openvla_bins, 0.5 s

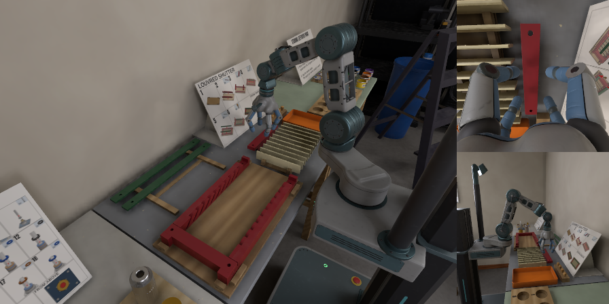R 155 -109 1208, -1 81 59, -20 -58 79, 74, tips 0 -46 157, 46 0 157, 0 46 157, -46 0 157. Base. Camera 696, 1 -81 -59

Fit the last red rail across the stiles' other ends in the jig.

129 136 136 128 130 128 118 128 128 128 128 128 128 128 128 128 128 128 128 128 128 128
